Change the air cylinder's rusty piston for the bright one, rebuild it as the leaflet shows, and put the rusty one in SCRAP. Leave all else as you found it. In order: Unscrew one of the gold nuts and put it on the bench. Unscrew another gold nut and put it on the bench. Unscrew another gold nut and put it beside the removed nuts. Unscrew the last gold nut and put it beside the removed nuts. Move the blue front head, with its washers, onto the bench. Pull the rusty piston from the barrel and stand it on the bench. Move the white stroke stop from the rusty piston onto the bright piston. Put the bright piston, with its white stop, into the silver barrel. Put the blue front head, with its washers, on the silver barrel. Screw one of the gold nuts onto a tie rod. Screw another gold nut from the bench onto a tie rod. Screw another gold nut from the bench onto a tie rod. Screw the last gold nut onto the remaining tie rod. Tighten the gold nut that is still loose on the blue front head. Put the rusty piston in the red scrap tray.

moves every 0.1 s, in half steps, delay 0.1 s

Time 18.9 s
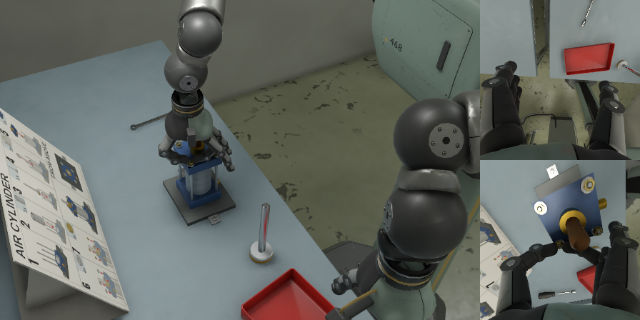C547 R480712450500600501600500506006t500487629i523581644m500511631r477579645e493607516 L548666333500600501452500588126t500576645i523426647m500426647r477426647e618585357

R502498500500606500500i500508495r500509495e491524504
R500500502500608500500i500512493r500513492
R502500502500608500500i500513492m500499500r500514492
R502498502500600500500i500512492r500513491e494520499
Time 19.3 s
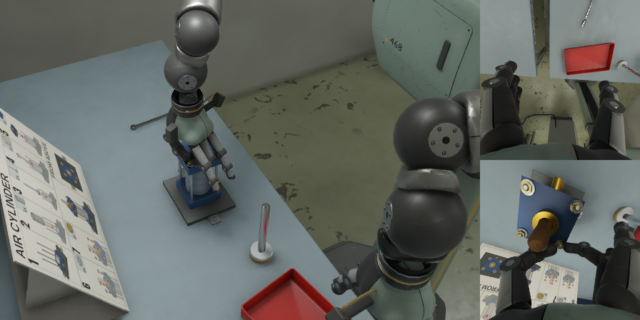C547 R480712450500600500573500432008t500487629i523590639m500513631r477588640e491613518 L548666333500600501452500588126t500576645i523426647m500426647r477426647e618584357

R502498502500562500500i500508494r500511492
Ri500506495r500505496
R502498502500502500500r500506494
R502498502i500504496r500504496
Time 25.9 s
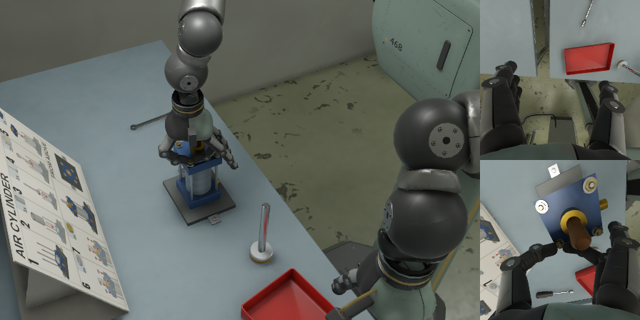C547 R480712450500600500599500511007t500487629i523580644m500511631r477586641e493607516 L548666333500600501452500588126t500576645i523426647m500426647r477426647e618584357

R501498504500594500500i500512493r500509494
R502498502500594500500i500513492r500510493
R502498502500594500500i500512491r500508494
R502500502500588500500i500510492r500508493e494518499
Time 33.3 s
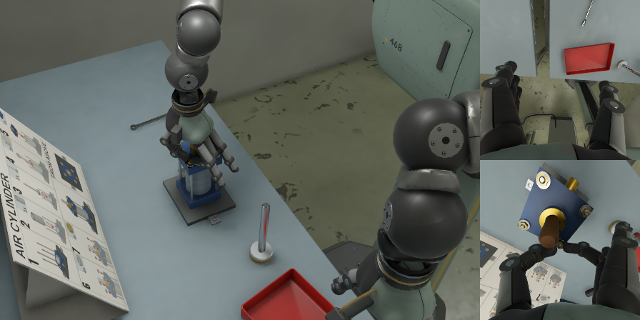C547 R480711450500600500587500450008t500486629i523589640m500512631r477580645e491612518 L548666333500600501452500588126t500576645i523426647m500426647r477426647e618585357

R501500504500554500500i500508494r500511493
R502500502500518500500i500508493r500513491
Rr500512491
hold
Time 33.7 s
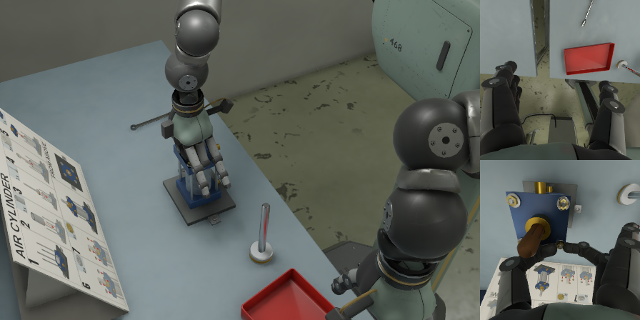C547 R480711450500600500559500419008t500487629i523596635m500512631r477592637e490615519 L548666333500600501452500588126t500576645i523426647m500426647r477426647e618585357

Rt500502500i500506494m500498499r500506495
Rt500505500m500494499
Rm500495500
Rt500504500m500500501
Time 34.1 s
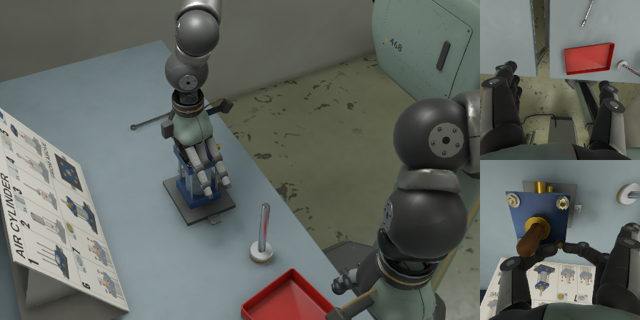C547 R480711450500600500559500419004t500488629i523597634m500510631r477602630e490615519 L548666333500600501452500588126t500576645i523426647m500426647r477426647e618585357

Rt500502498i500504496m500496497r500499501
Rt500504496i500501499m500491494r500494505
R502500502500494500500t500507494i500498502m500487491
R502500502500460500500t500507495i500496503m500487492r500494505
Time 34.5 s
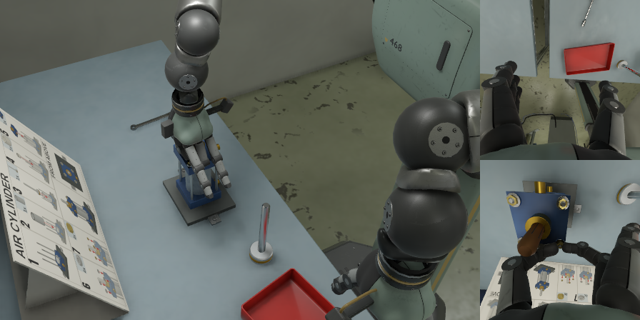C547 R480711450500600500559500420004t500489629i523597634m500510631r477601631e490615519 L548666333500600501452500588126t500576645i523426647m500426647r477426647e618585357

R501500504500422500500i500495503r500494505e506482491
R501498504500404500500i500495503r500493505
R502498502500404500500i500494504r500493505
R502500502498404500500i500493504r500494504e508480489
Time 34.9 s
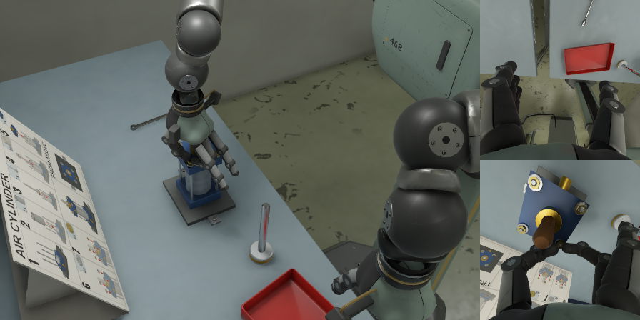C547 R480711450500600500590500457004t500488629i523591638m500510631r477593637e491611518 L548666333500600501452500588126t500576645i523426647m500426647r477426647e618585357

R501498504498404500500i500493504r500494504
R502498502500404500500
R502498502500410500500i500495502
R502498502500444500500
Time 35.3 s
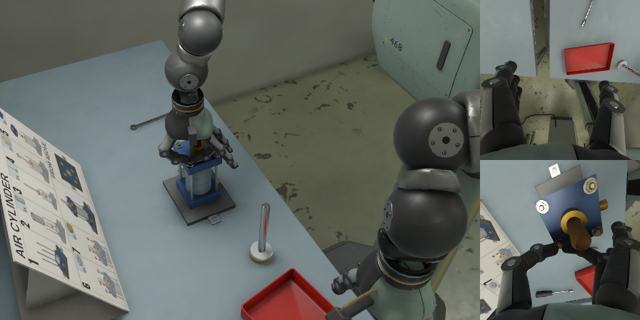C547 R480711450500600500596500529004t500488629i523584643m500510631r477586642e493607516 L548666333500600501452500588126t500576645i523426647m500426647r477426647e618585357

Ri500496502
hold
hold
Rt500504498i500499500m500493497
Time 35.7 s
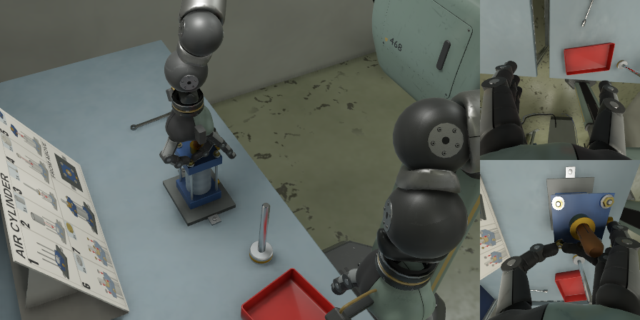C547 R480711450500600500586500552004t500488629i523579645m500510631r477585642e494606516 L548666333500600501452500588126t500576645i523426647m500426647r477426647e618585357

R502500502500510500500t500500499i500501499m500499500
R502500502500550500500t500499500m500501500e496510501
R502500502500590500500
R499500504500606500500t500499500m500502500
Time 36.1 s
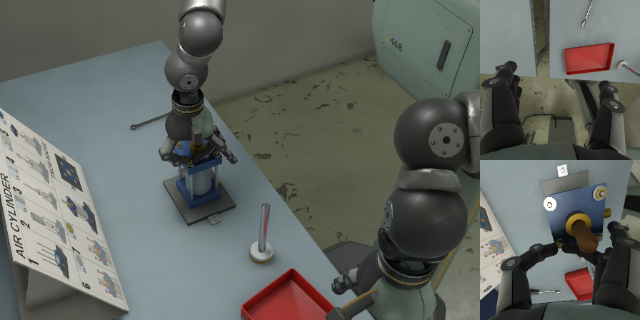C547 R480711450500600500596500528005t500488629i523580644m500510631r477585643e493606516 L548666333500600501452500588126t500576645i523426647m500426647r477426647e618584357

R499500504500606500500t500499500e491524506
R502498502500608500500
R502498502500608500500
R501500504500610500500i500506497r500505497e493522503
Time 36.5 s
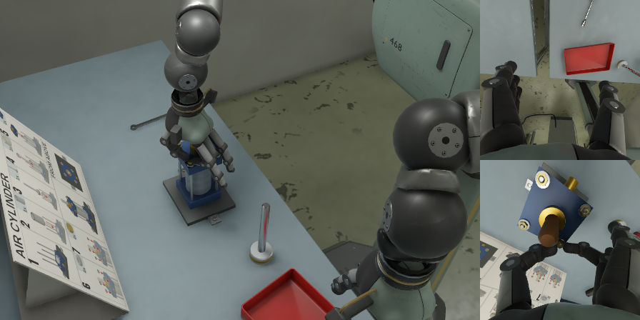C547 R480711450500600500586500449007t500487629i523580644m500512631r477585643e491611518 L548666333500600501452500588126t500576645i523426647m500426647r477426647e618585357

R501498504500604500500i500514492r500509494
R502498502500562500500i500515491r500512491
Ri500512492r500510492
R502498502500504500500i500509494r500508493
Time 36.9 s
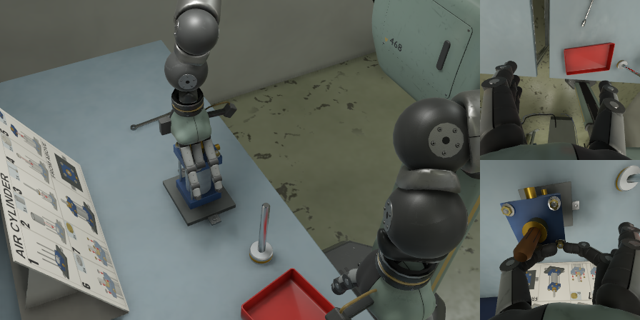C547 R480711450500600500542500409007t500487629i523593636m500512631r477594636e490615519 L548666333500600501452500588126t500576645i523426647m500426647r477426647e618585357

Ri500506495r500506495
Ri500505496
R502500502t500502500m500498500r500503498
Rt500505500m500495500
Rm500495500
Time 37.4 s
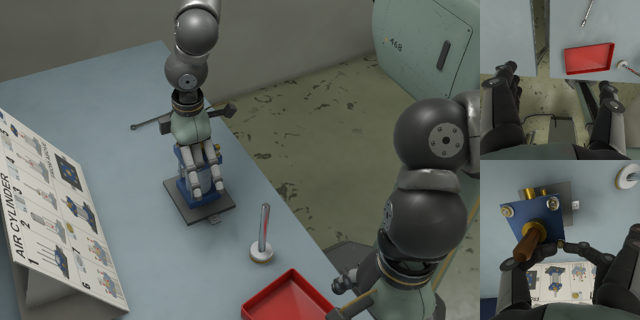C547 R480711450500600500542500409007t500487629i523602629m500512631r477602630e490616519 L548666333500600501452500588126t500576645i523426647m500426647r477426647e618585357

Rt500500499m500498499
Rt500503497i500499501m500494496r500498501
Rt500506495i500495504m500490493r500495504
R501500504500492500500t500508495i500492506m500487492r500494505
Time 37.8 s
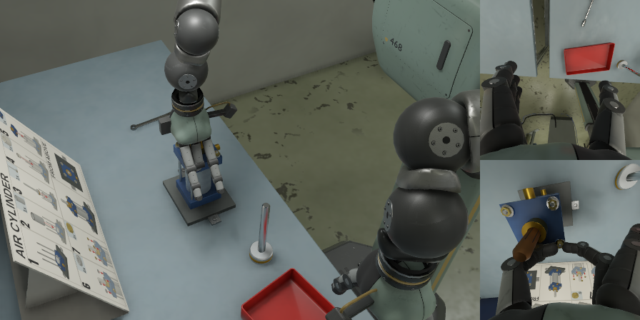C547 R480711450500600500542500409005t500488629i523602629m500511631r477602630e490616519 L548666333500600501452500588126t500576645i523426647m500426647r477426647e618585357

R501498504500452500500r500494505
R502498502500412500500i500494505r500494505
R502498502500394500500i500493504r500493505e509476487
R502500502500390500500i500493504r500493504
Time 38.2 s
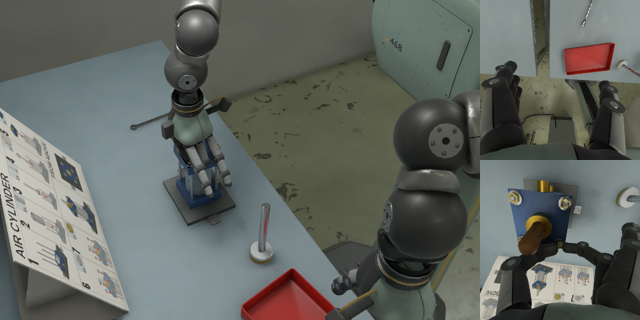C547 R480711450500600500570500429005t500488629i523595636m500511631r477595636e490614519 L548666333500600501452500588126t500576645i523426647m500426647r477426647e618585357

R501500504500390502500i500493504r500493504
R501500504498390500500i500493504r500493504
R501500504500392500500i500493504r500493504e511476488
R501500504500398500500i500493504r500493504
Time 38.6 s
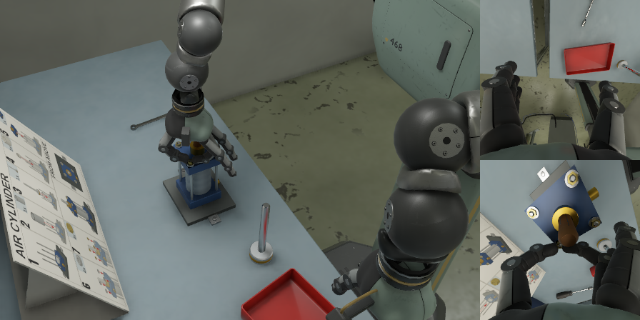C547 R480711450500600500600500505005t500488629i523586641m500511631r477586641e492609517 L548666333500600501452500588126t500576645i523426647m500426647r477426647e618585357

R501500504500438500500
R501500504500478500500
hold
hold
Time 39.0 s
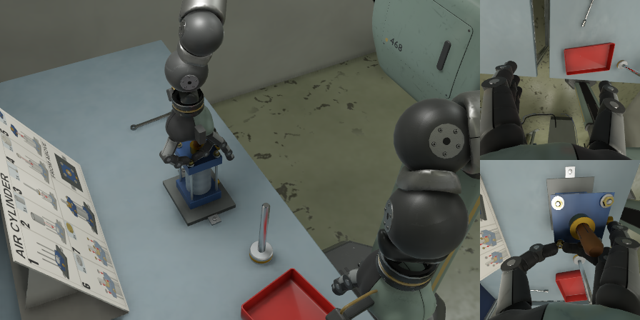C547 R480711450500600500586500552005t500488629i523580645m500511631r477580644e494605516 L548666333500600501452500588126t500576645i523426647m500426647r477426647e618585357

R502500502500504500500t500506496m500490494r500499500
R502500502500512500500t500502499m500496498
R502500502500546500500t500499500m500501500r500501500
R502500502500582500500r500501500e493516505
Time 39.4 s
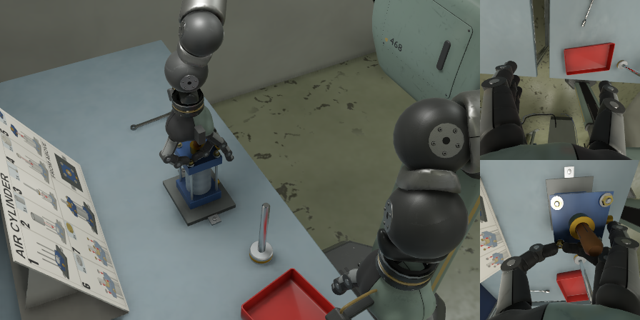C547 R480711450500600501588500548005t500488629i523579645m500511631r477579645e494606515 L548666333500600501452500588126t500576645i523426647m500426647r477426647e618585357

R501500504500596500500t500499500
R501498504500600500500t500499500m500501500
R500498502500602500500i500502499r500501499
R500498502500600502500i500512493r500512493
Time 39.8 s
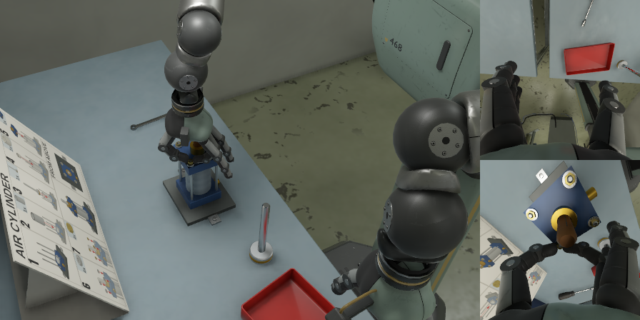C547 R480711450500600500598500482007t500487629i523579645m500512631r477580645e492610517 L548666333500600501452500588126t500576645i523426647m500426647r477426647e618585357

R502498502500600500500i500514492r500514492e494518501
R502498502500594500500i500513492r500513491
R502500502500558500500i500509493r500508494
Ri500508494r500507494
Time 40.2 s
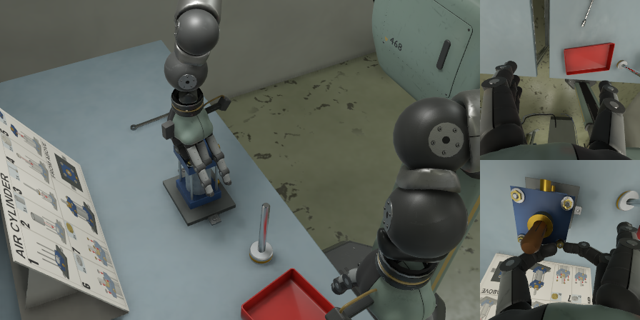C547 R480711450500600500559500420008t500487629i523592638m500512631r477593637e490614519 L548666333500600501452500588126t500576645i523426647m500426647r477426647e618584357

Ri500507495r500506495
hold
Rt500502500i500503497m500498500r500504497
Rt500505500m500494500
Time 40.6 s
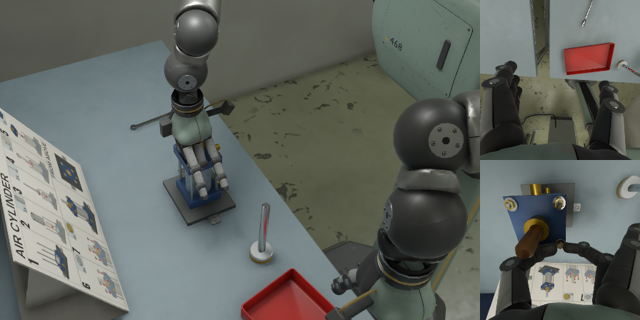C547 R480711450500600500552500415008t500487629i523601631m500512631r477600631e490615519 L548666333500600501452500588126t500576645i523426647m500426647r477426647e618584357

hold
R502498502t500502500m500500499
Rt500502497i500502498m500494496r500499501
Rt500503497i500501499r500497503
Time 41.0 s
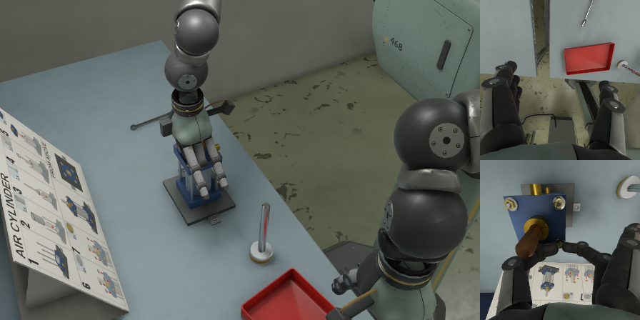C547 R480711450500600500553500415004t500489630i523599632m500511632r477603629e490615519 L548666333500600501452500588126t500576645i523426647m500426647r477426647e618584357

R502500502500494500500i500499500m500493496r500496503
R502500502500458500500t500504497i500499501m500492496r500495504
R502500502500418500500t500505497i500499501r500495504
R502498502500400500500i500499500m500491496r500494505e508478489
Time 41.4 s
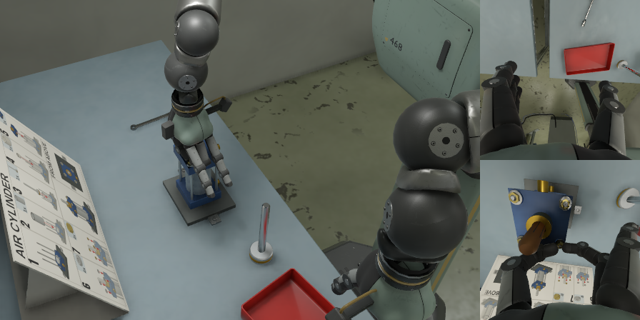C547 R480711450500600500570500429004t500488629i523596635m500510631r477598633e490615518 L548666333500600501452500588126t500576645i523426647m500426647r477426647e618584357

R502498502500398500500t500506496i500498501m500490495r500494505
R501498504498398500500i500497502
R501500504498398500500t500507496i500493504m500489494r500498501e510478492
R502500502500396500500
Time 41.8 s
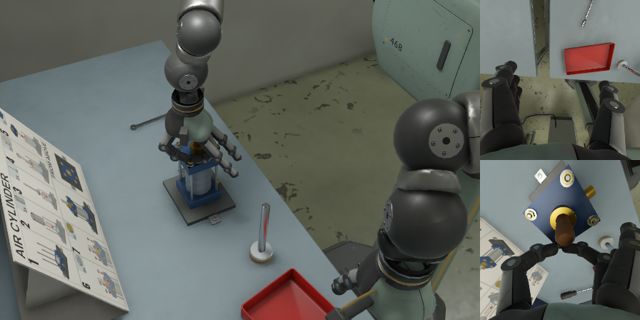C547 R480711450500600500600500498004t500488629i523593637m500510631r477592638e492610517 L548666333500600501452500588126t500576645i523426647m500426647r477426647e618585357

R502500502500404502500t500508495i500493504m500488493r500499500
R500500502500442500500i500493504m500487493r500501500
R500500502500480500500
Ri500493503r500502499
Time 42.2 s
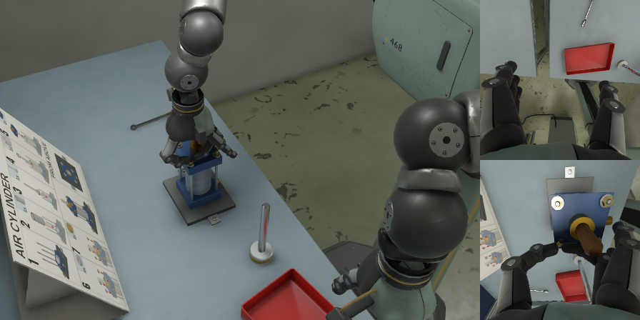C547 R480711450500600501585500552004t500488629i523584642m500510631r477588641e494606515 L548666333500600501452500588126t500576645i523426647m500426647r477426647e618585357

hold
Rt500506496i500498501m500490495r500499501
R502500502500502500500t500502499i500502499m500496499
R502500502500510500500t500499500i500503499m500501500r500499500
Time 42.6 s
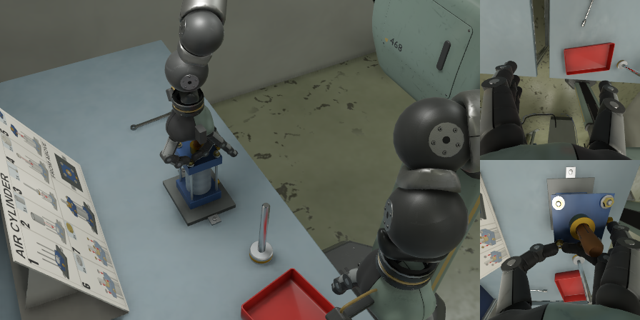C547 R480711450500600500585500552004t500488629i523579644m500510631r477589640e494606516 L548666333500600501452500588126t500576645i523426647m500426647r477426647e618585358

R502500502500542500500
R502500502500574500500t500498500r500502499e493514503
R502500502500588500500m500502500
R502498502500590500500
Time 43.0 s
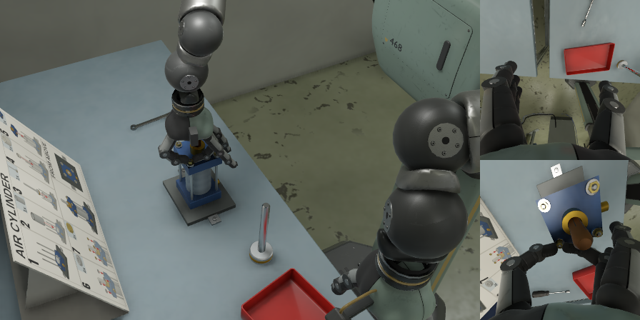C547 R480711450500600500599500516006t500487629i523582643m500511631r477585642e493607516 L548666333500600501452500588126t500576645i523426647m500426647r477426647e618585357

R501498504500588500500
R501498504500588500500i500508496r500504497
R502498502500588500500i500513492r500510492e494518501
R502500502500590500500i500513491r500510492
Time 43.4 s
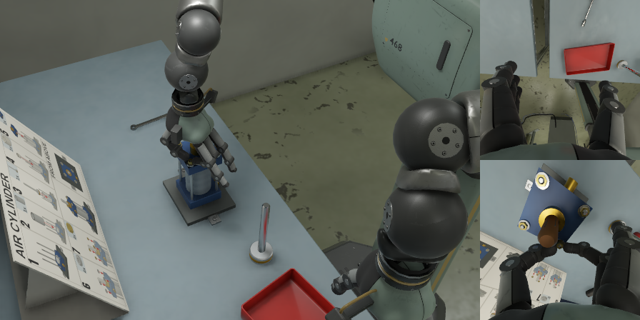C547 R480711450500600500587500450008t500486629i523586641m500512631r477588640e491612518 L548666333500600501452500588126t500576645i523426647m500426647r477426647e618585357

R502500502500590500500i500512491r500509493
R502498502500582500500i500509493e498508498
R500498502500552500500r500505496
Rr500505496
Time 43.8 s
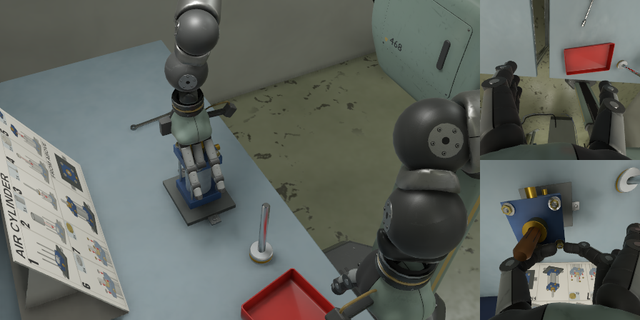C547 R480711450500600500541500409008t500486629i523600631m500512631r477594637e490615519 L548666333500600501452500588126t500576645i523426647m500426647r477426647e618585357

Ri500502499
hold
Rt500502500m500498500r500507494
Rt500505500m500495500r500507494
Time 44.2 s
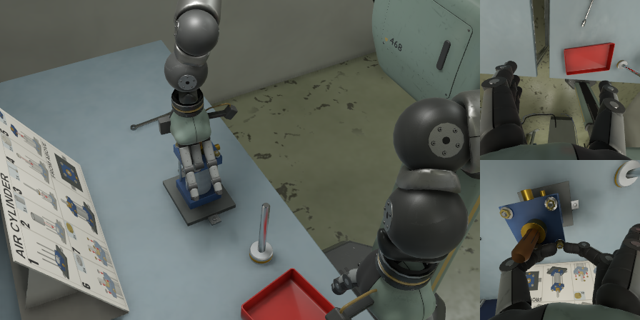C547 R480711450500600500538500408008t500486629i523602630m500512631r477596635e490615519 L548666333500600501452500588126t500576645i523426647m500426647r477426647e618585357

Rm500495500
Rt500500499m500499499
Rt500503497i500500499m500494496r500501499
Ri500499501r500498502
